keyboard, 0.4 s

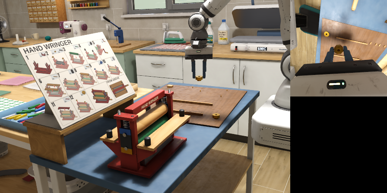R 207 333 1303, 0 100 1, -98 -1 20, 31. Base. Camera 528, -2 30 95, 100 6 0

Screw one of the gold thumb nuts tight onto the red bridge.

> a36 r25 s54 q38 x6
